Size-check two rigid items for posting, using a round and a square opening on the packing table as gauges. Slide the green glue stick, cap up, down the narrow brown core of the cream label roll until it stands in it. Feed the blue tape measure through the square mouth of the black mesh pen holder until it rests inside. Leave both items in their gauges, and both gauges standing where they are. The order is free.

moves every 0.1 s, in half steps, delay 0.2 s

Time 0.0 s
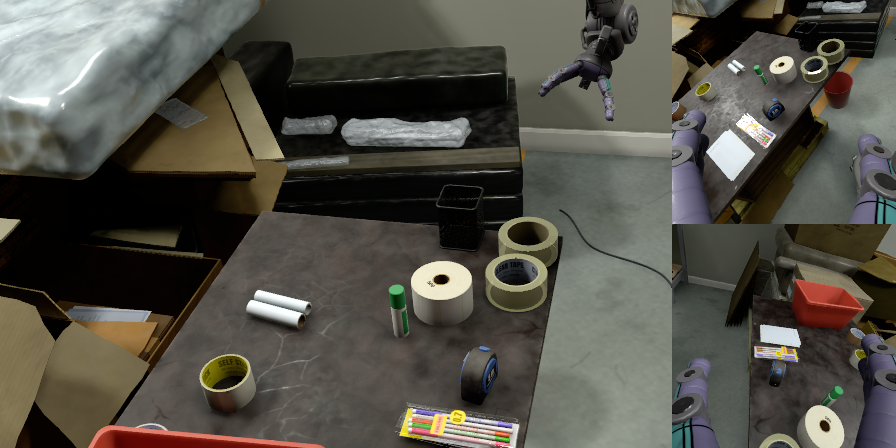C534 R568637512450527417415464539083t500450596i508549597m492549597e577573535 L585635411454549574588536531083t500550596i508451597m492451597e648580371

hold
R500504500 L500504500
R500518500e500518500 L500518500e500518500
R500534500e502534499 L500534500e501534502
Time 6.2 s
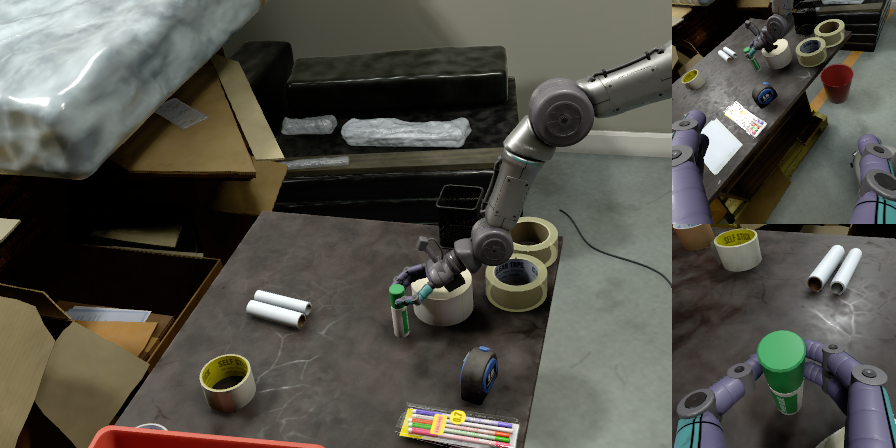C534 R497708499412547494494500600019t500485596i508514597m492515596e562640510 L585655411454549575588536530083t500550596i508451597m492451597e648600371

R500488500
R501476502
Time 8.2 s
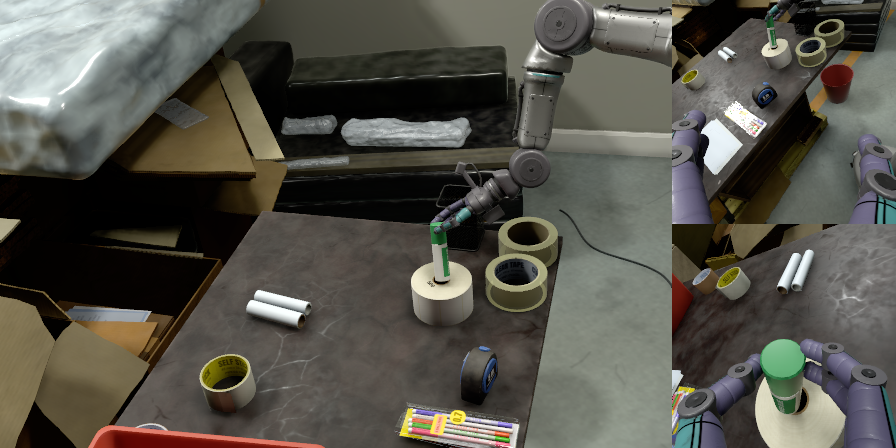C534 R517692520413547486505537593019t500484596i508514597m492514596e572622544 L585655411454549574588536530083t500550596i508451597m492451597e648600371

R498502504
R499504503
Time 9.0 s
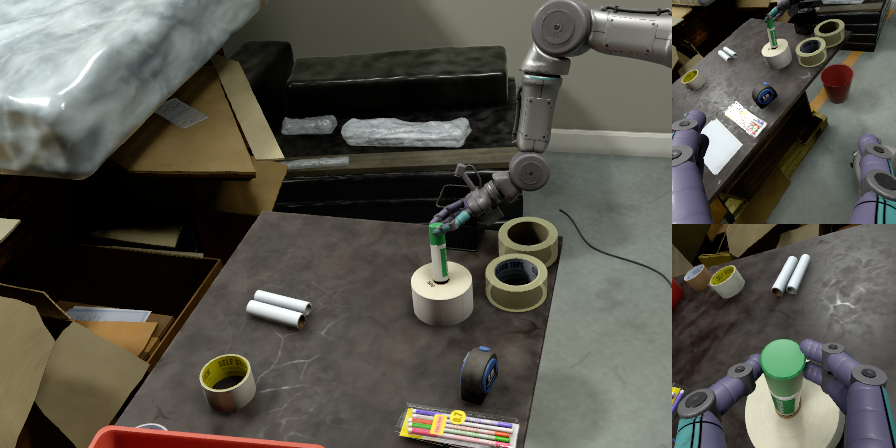C534 R516692519413548492505524597019t500484596i508514597m492514596e569621539 L585655411454549574588536530083t500550596i508451597m492451597e648600371

R500498477532500499500
R500502477529500498500
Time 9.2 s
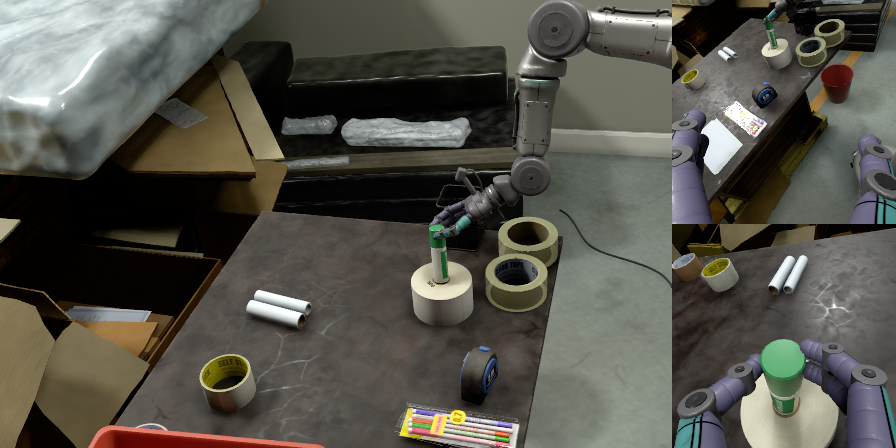C534 R516692516413549500505509600019t500484596i508514597m492514596e566619534 L585655411454549574588536530083t500550596i508451597m492451597e648600371

R501504486518500498500
R500506496506500499500t500516493i500487495m500488496
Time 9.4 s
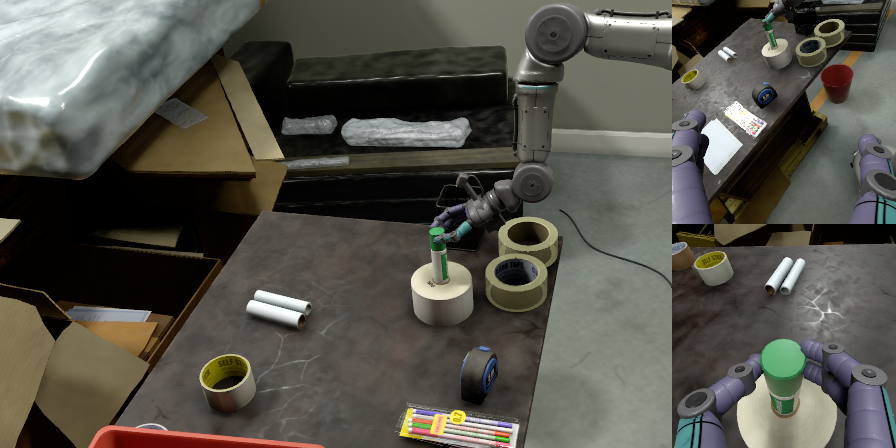C534 R516691514413549505505499600019t500485596i508515597m492514596e564618529 L585655411454549575588536530083t500550596i508451597m492451597e648600371

R500508500t500518492i500485494m500486495
R500510500t500520491i500483493m500484494
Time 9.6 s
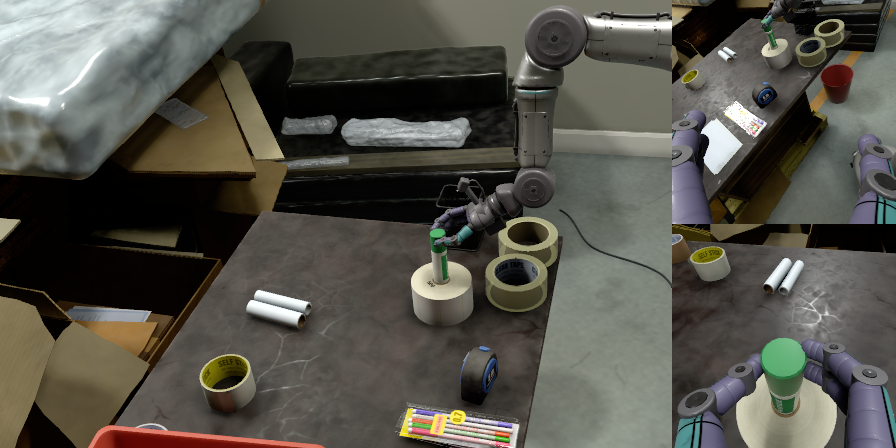C534 R516691514413549506505497600019t500485596i508515596m492515596e564618527 L585655411454549575588536530083t500550596i508451597m492451597e648600371

Rt500519491
hold
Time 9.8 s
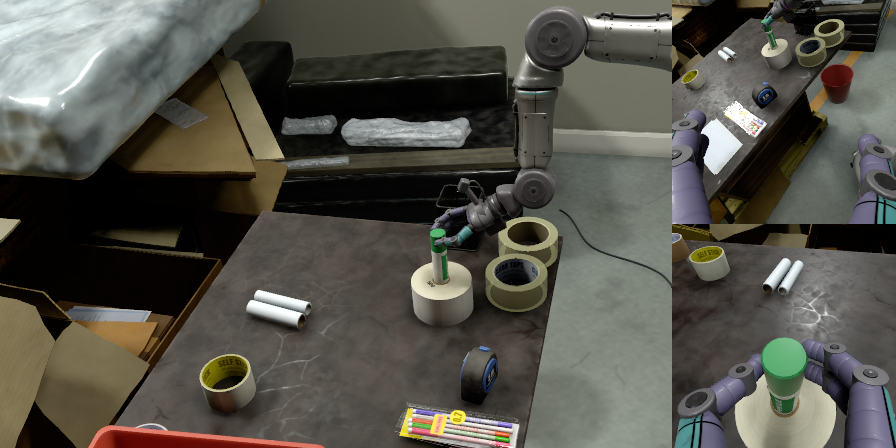C534 R516692514413549506505497600018t500485595i508515596m492515596e564618527 L586655411454549574588536530083t500550596i508451597m492451597e648600371

hold
R505504504491500505500
R510502508486500511500
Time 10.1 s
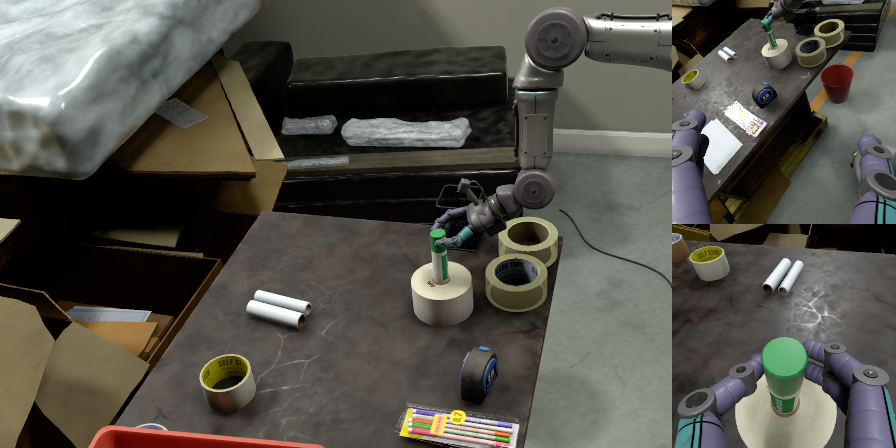C534 R516692514413549506505497600018t500485595i508515596m492515596e564618527 L586655411454549574588536531083t500550596i508451597m492451597e648600371

R510502508
hold
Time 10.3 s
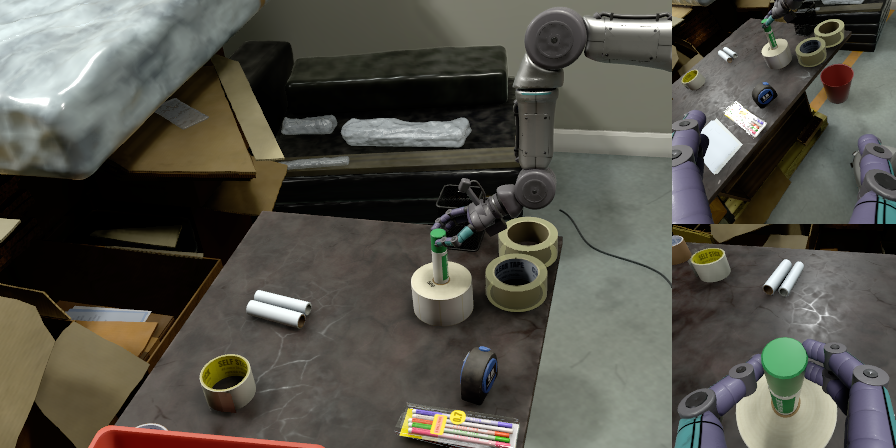C534 R517691514411546504505501600018t500485595i508515596m492515596e564620529 L585655411454549575588536531083t500550596i508451597m492451597e648600371

R498500497504500495500
R492500491510500489500
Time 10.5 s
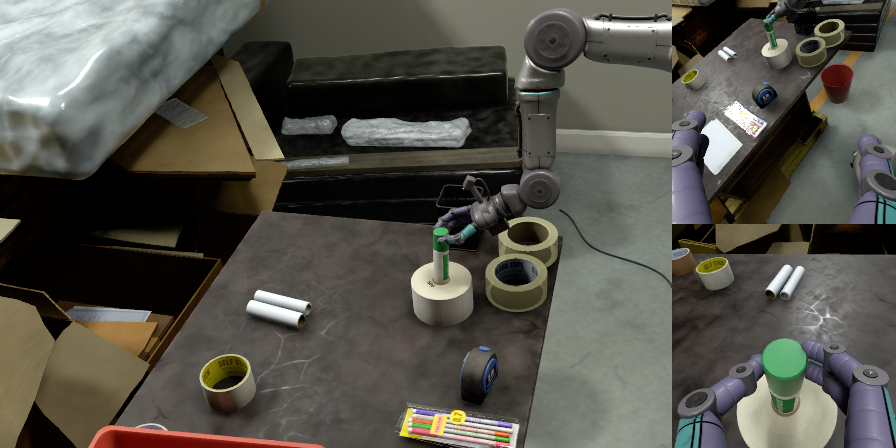C534 R518692515411544503505503600018t500485595i508515596m492515596e565620530 L585655411454549574588536530083t500550596i508451597m492451597e648600371

R493502493508498490500
R496506498
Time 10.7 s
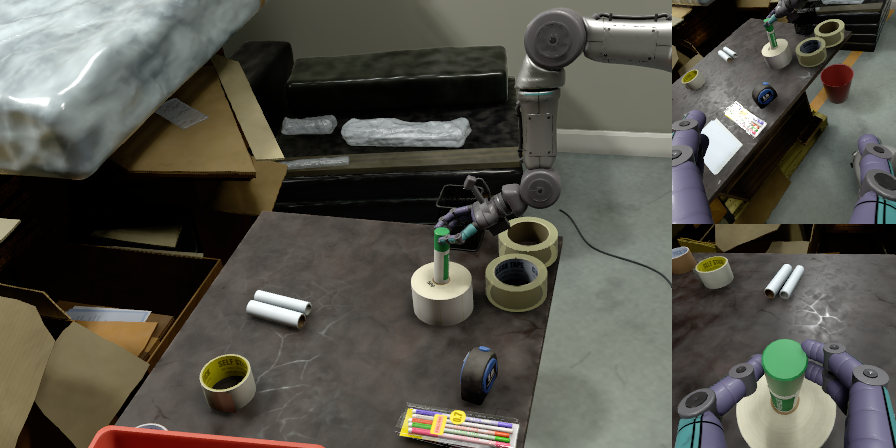C534 R517691514412548505505499600018t500485595i508515596m492515596e564619528 L585655411454549574588536530083t500550596i508451597m492451597e648600371

R498510501
R500510500
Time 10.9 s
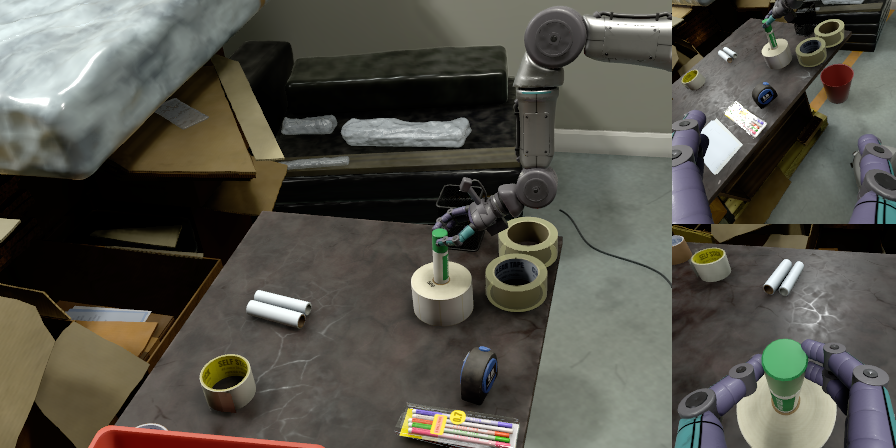C534 R516691514413549505504497600018t500486595i508515596m492515596e564618527 L585655411454549575588536530083t500550596i508451597m492451597e648600371

R499510498
hold
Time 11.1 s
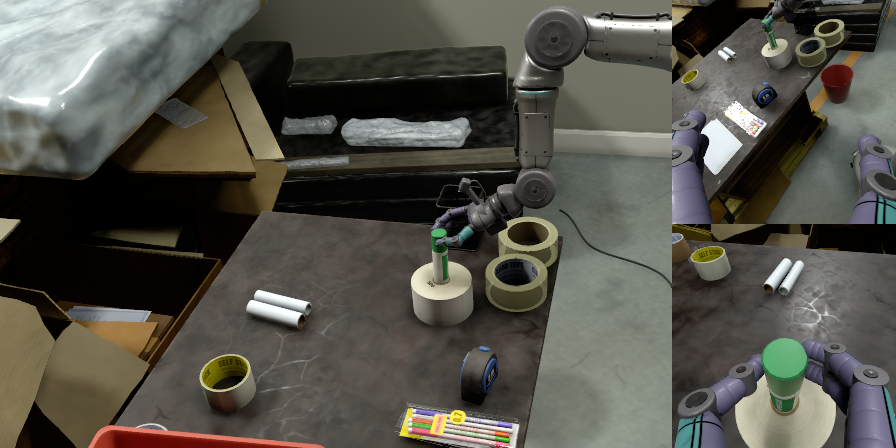C534 R516692514413549505504497600018t500486595i508515596m492515596e564619527 L586655411454549575588536530083t500550596i508451597m492451597e648600371

hold
hold
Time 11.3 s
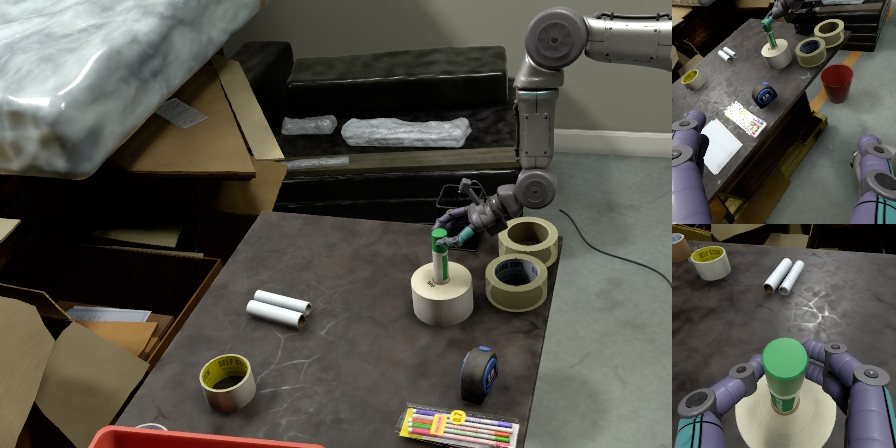C534 R516692514413548505504497600018t500486595i508516596m492515596e564619527 L586655411454549575588536530083t500550596i508451597m492451597e648600371

R499504510487500498500
R498500520475500497500
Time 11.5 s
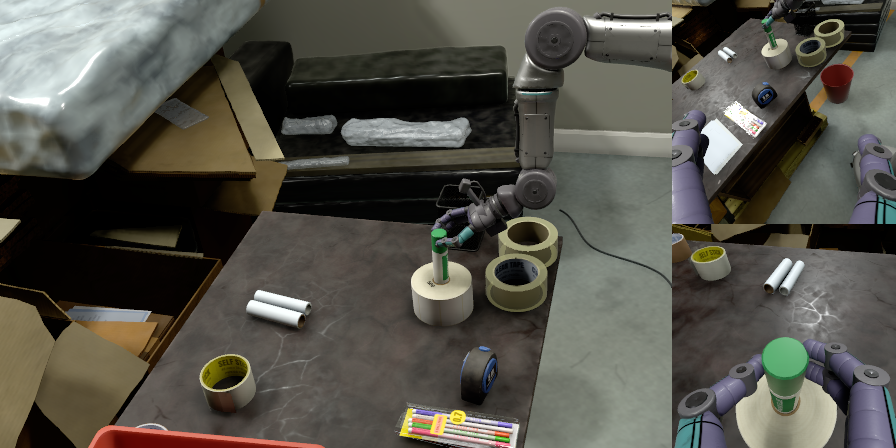C534 R516692514413548505504497600018t500486595i508516596m492515596e564619527 L586655411454549574588536530083t500550596i508451597m492451597e648600371

R497502530467500499500
R500502531468500501500
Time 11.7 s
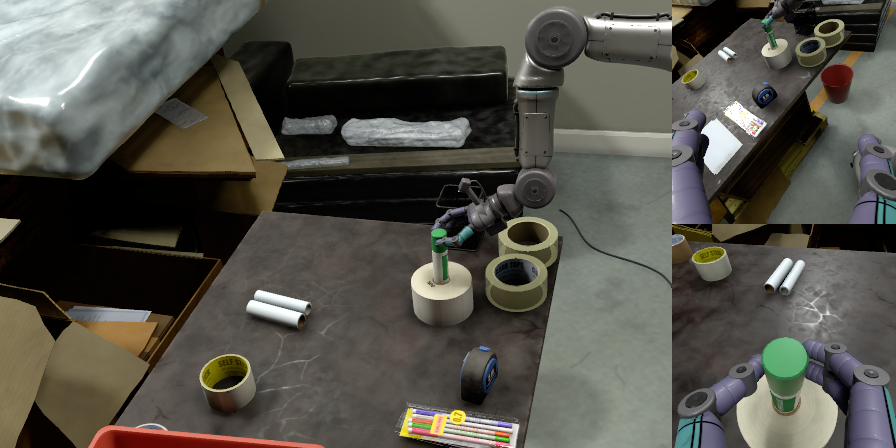C534 R516692515413549502504503600018t500486595i508515596m492515597e565619532 L585655411454549575588536531083t500550596i508451597m492451597e648600371

R502498518481500500500t500512496i500488496m500488496
R500498504498500501500t500513495i500487495m500487495
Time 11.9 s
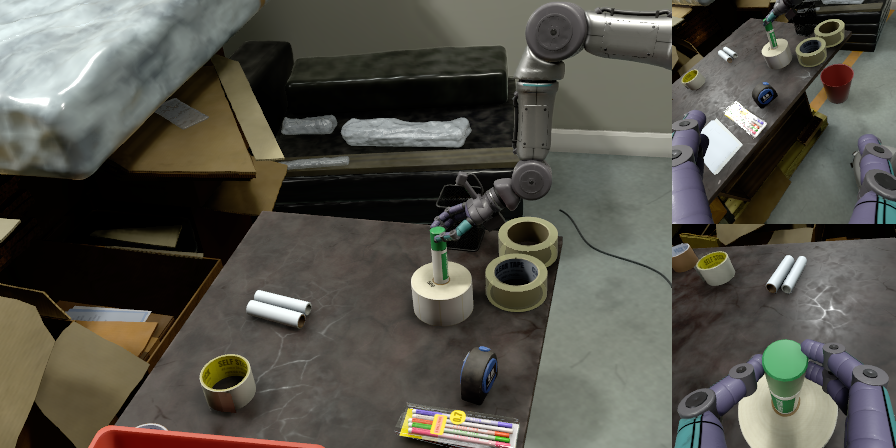C534 R516692518413549496504516599018t500486595i508515596m492515597e568620538 L585655411454549574588536530083t500550596i508451597m492451597e648600371

R501498490514500501500t500515494i500485494m500486494
R499498479528500499500t500513495i500488496m500488496
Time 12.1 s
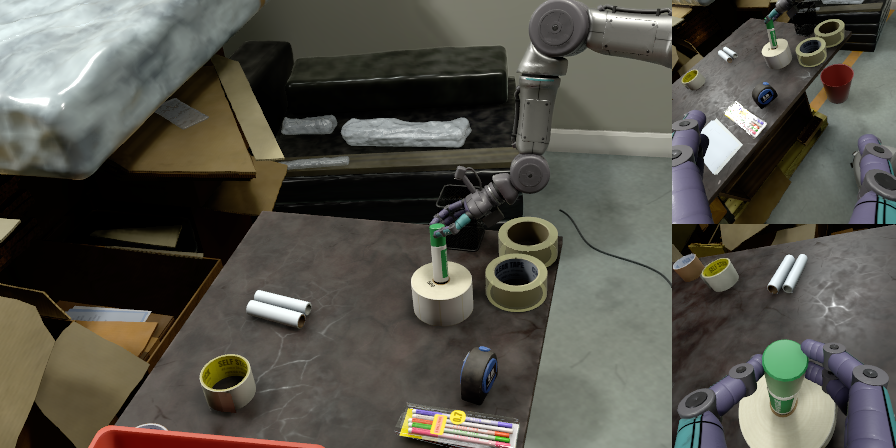C534 R516692519413549494504521598018t500485596i508515596m492515597e569620539 L585655411454549574588536530083t500550596i508451597m492451597e648600371

R499500475534500498500t500515494i500486495m500487495
R500502474534500498500t500514495i500488496m500489496
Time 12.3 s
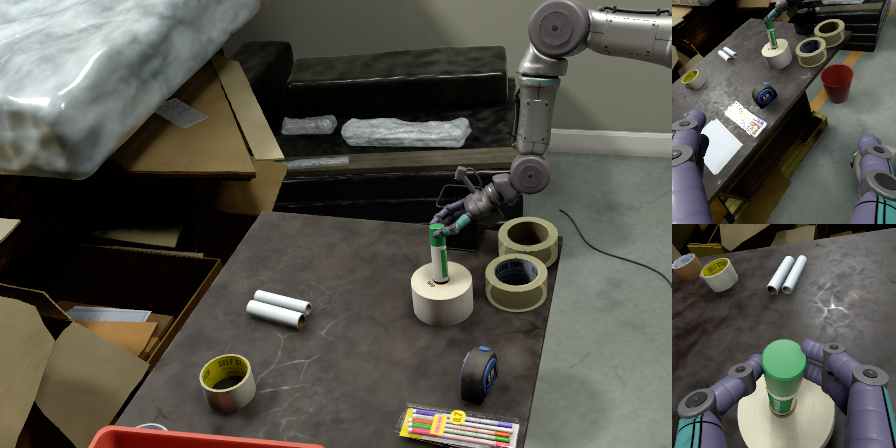C534 R516692518413549497504513599018t500485596i508515596m492514596e566619534 L585655411454549574588536530083t500550596i508451597m492451597e648600371

R501502486521500499500t500516494i500487495m500488496
R500506496t500517493i500485495m500486495
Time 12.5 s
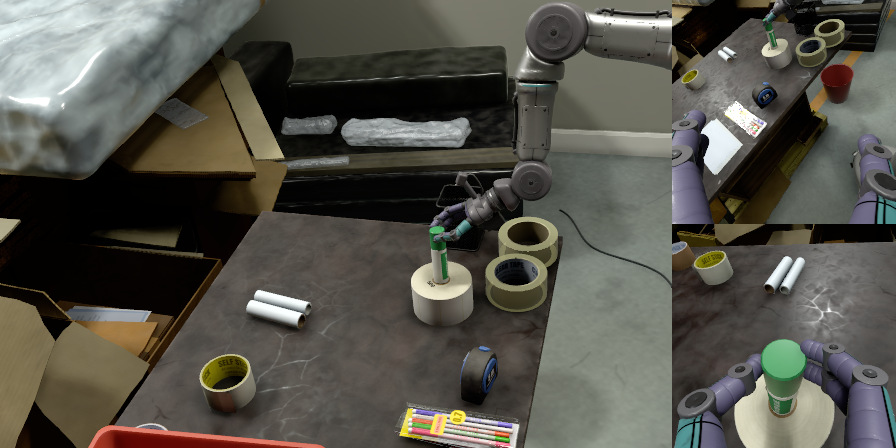C534 R516691514413549505504497600018t500485596i508515596m492514596e564618528 L585655411454549575588536530083t500550596i508451597m492451597e648600371

R500508500t500519491i500483493m500484494
R500510500
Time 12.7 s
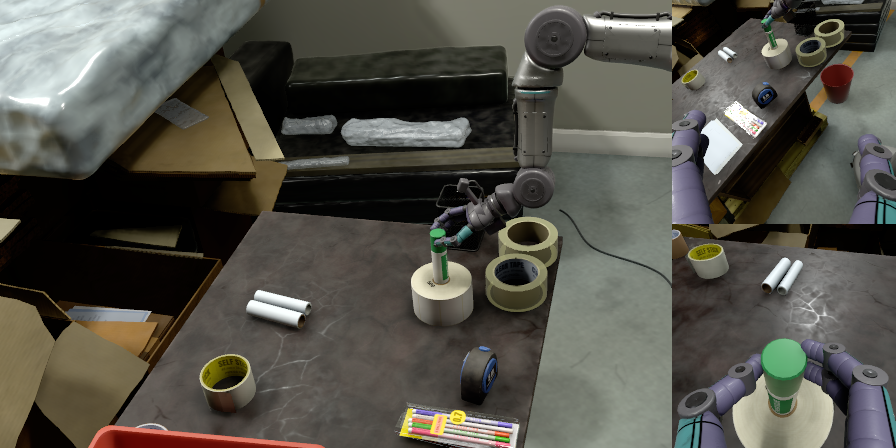C534 R516691514413549507504494600018t500485596i508515596m492514596e563618526 L585655411454549575588536530083t500550596i508451597m492451597e648600371

hold
Rt500517493
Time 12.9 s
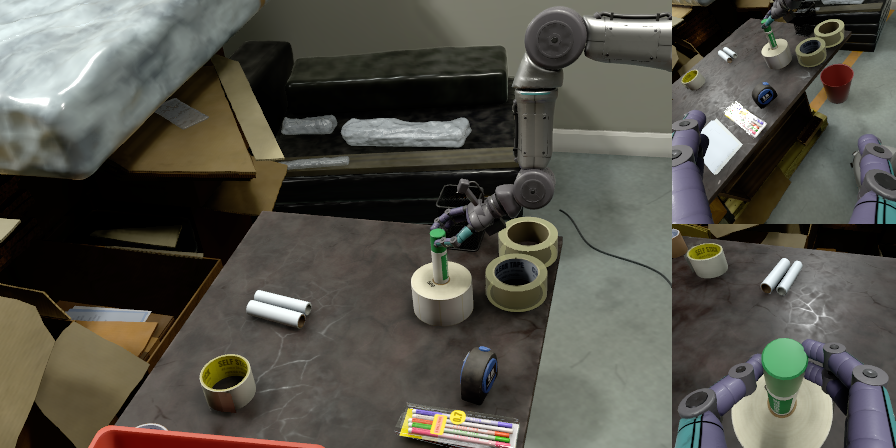C534 R516692514413549507504494600018t500486595i508515596m492514596e563618526 L585655411454549574588536530083t500550596i508451597m492451597e648600371

hold
hold
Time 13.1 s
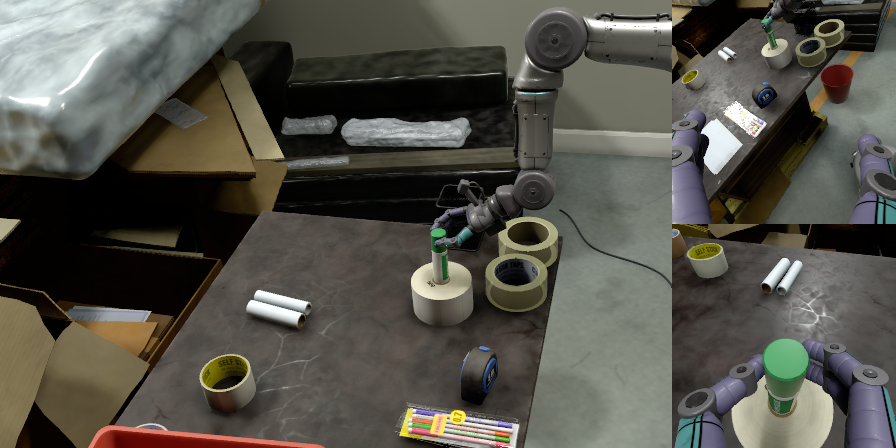C534 R516692514413549507504494600018t500486595i508515597m492515596e563618526 L586655411454549574588536531083t500550596i508451597m492451597e648600371

R500506500496500500500t500509497i500490497m500491497
R502504499492500502500t500501500i500499500m500499500
R502506499492500502500t500499500i500501500m500501500
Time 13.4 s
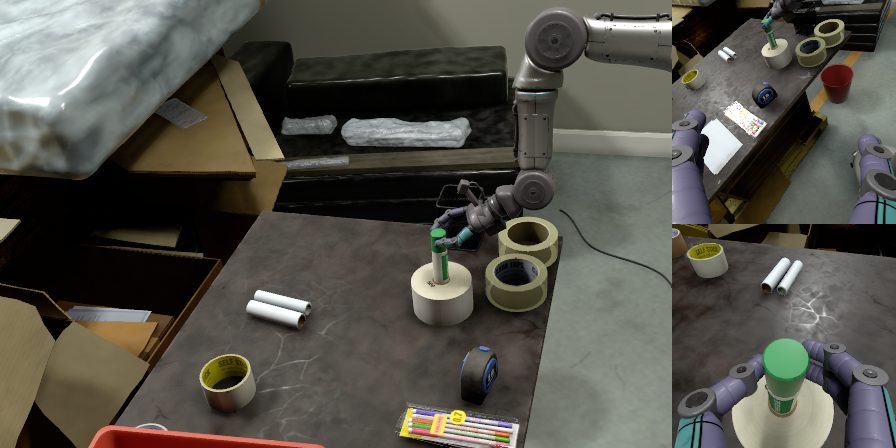C534 R516692514413549507504494600018t500486595i508515597m492515596e563618527 L586655411454549574588536531083t500550596i508451597m492451597e648600371

R501510497492500502500t500502500i500497499m500498500
Rt500510497i500489497m500491498
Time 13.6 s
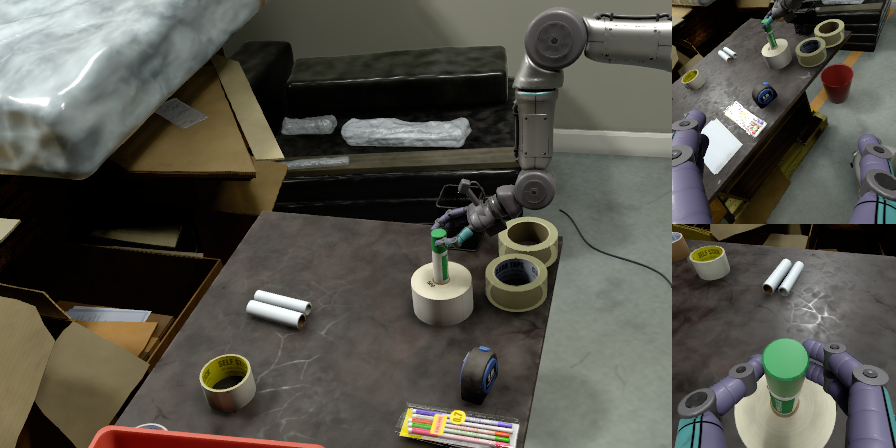C534 R516692513412548505504498600021t500485595i508517597m492516596e564619527 L585655411454549574588536530083t500550596i508451597m492451597e648600371

Rt500518492i500484494m500485495
Rt500519491i500483494m500483494
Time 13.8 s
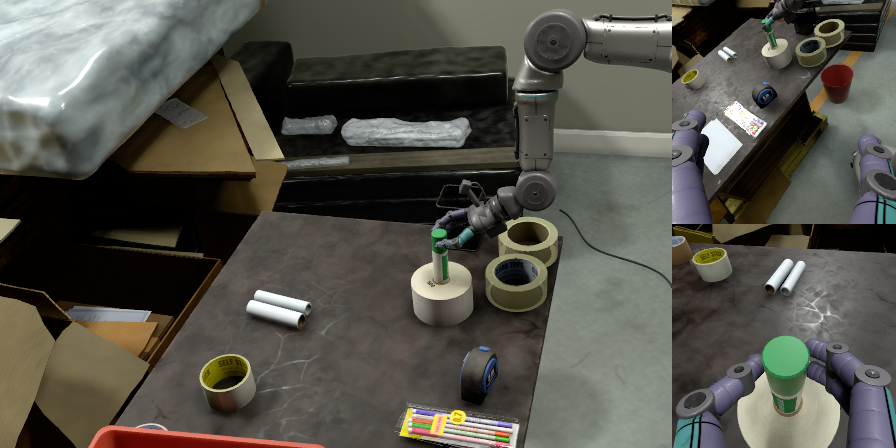C534 R516693513412547504504500600020t500485596i508516597m492516596e564620527 L585655411454549574588536530083t500550596i508451597m492451597e648600371

Rt500519491m500483494
hold
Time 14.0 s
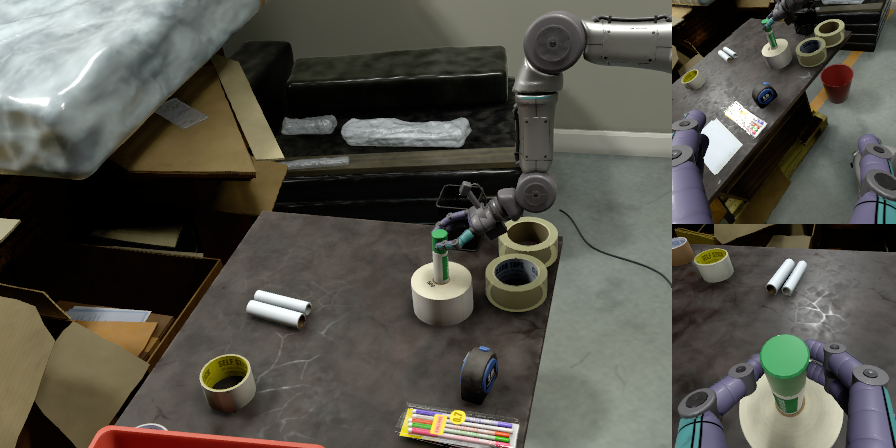C534 R516693513412547504504500600018t500486595i508515597m492516596e564620527 L585655411454549574588536530083t500550596i508451597m492451597e648600371

hold
hold
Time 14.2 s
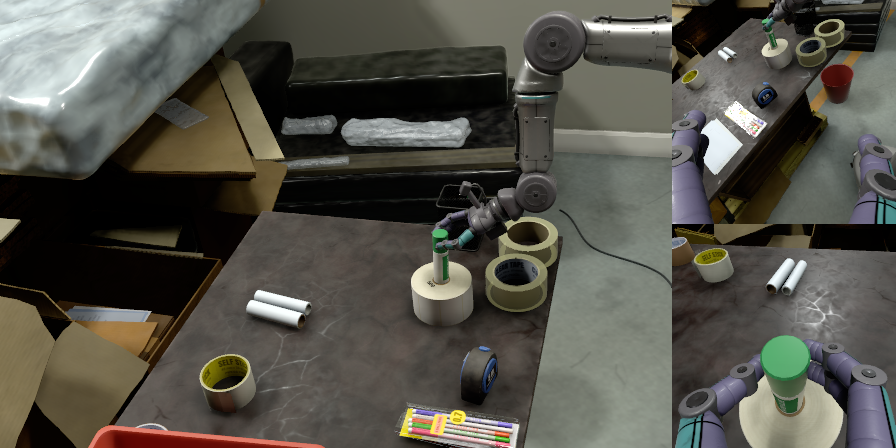C534 R516693513412547504504500600017t500486595i508514597m492516596e564620527 L585655411454549574588536530083t500550596i508451597m492451597e648600371

R497500511487502498500
R496498521475502494500
R498498527472500496500
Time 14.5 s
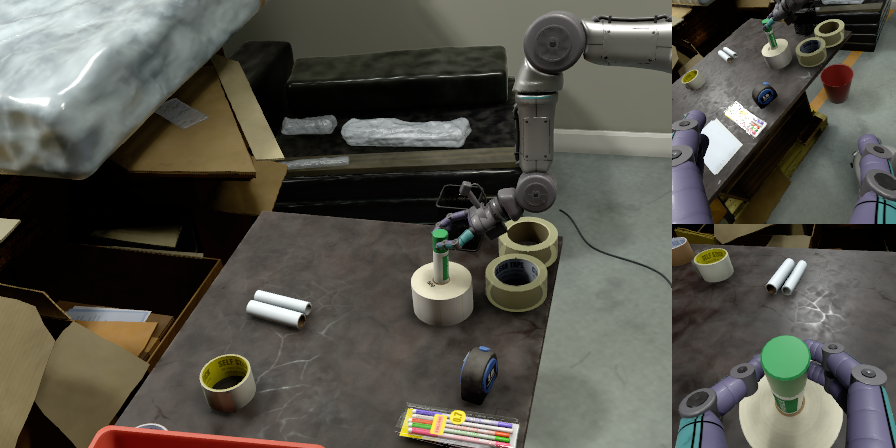C534 R516693514412548503505503600017t500486595i508514597m492516596e564620529 L585655411454549575588536530083t500550596i508451597m492451597e648600371

R500500526476500499500
R499500514487500501500
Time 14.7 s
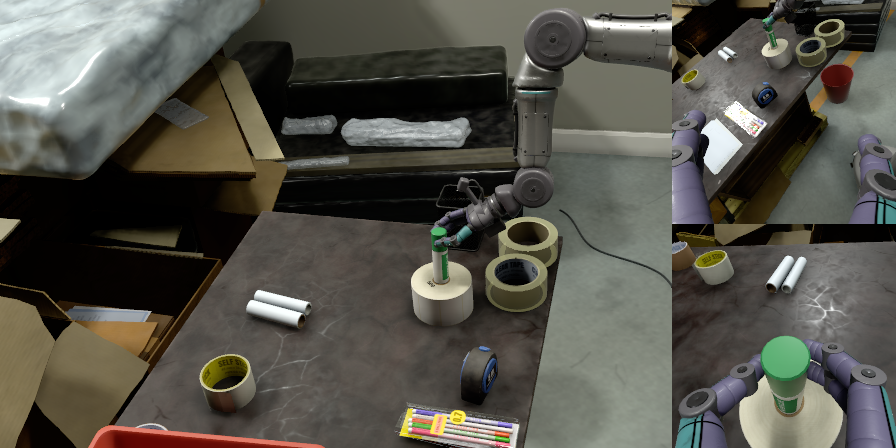C534 R516693516413550499505511599017t500486595i508514597m492516596e567620534 L585655411454549575588536530083t500550596i508451597m492451597e648600371

R499500503498500501500
R500500493509500499500
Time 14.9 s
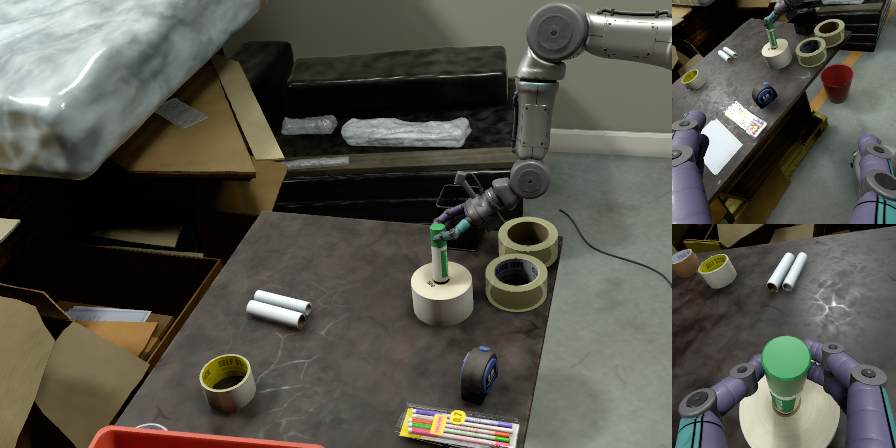C534 R516693518413550495505519598017t500486595i508514597m492515596e568621537 L585655411454549574588536530083t500550596i508451597m492451597e648600371

R501500490516500500500
R500500493
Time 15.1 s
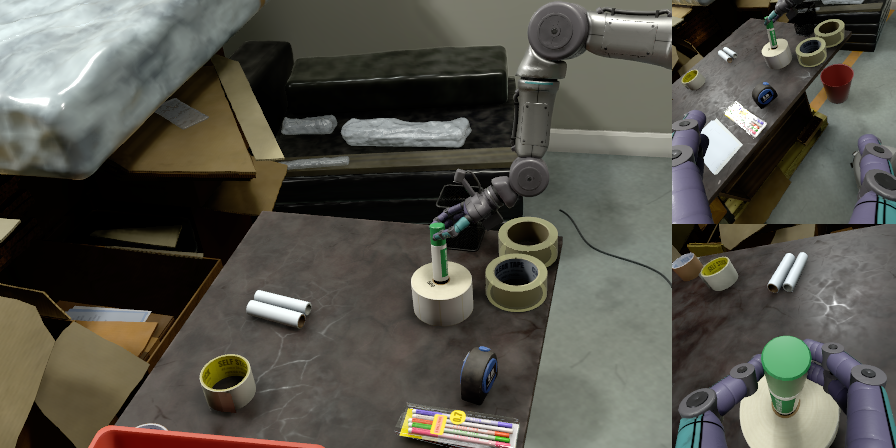C534 R516693518413550496505517598017t500486595i508514597m492515596e567620536 L585655411454549574588536530083t500550596i508451597m492451597e648600371

hold
hold
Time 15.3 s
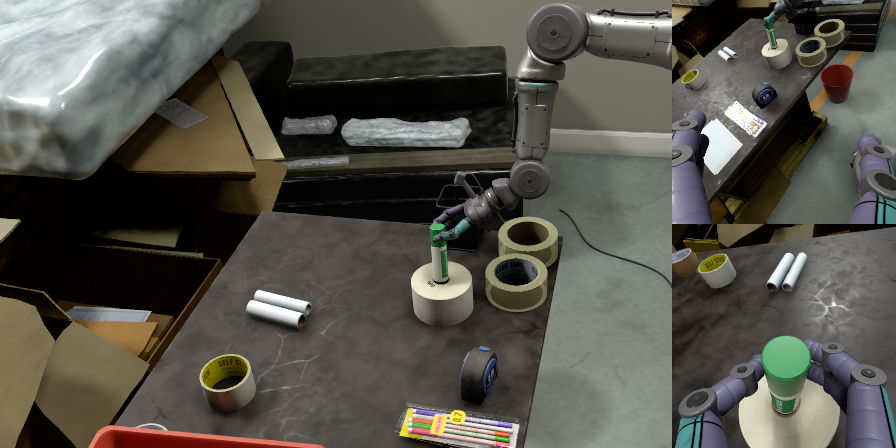C534 R516693517413550498505513599017t500486595i508514597m492515596e566620534 L585655411454549575588536530083t500550596i508451597m492451597e648600371

R500500500504500500500
R500502496507500500500
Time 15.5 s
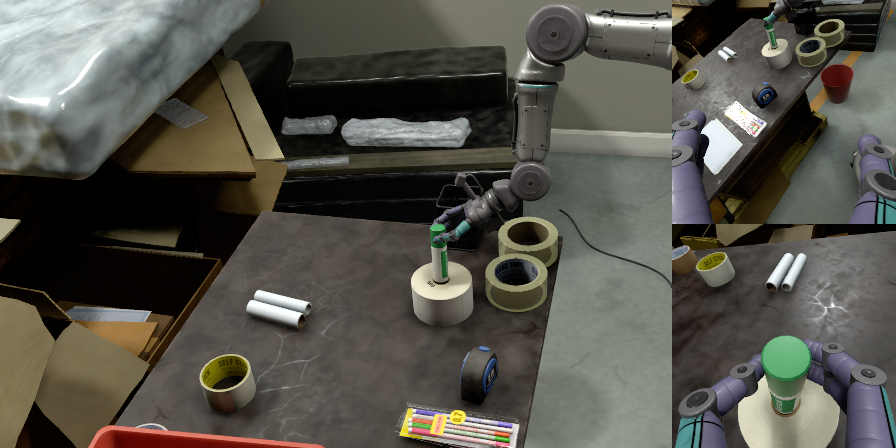C534 R516693517413550498505513599017t500486595i508514597m492515596e566620534 L585655411454549575588536530083t500550596i508451597m492451597e648600371

R498502492511500498500
R499502491515500498500
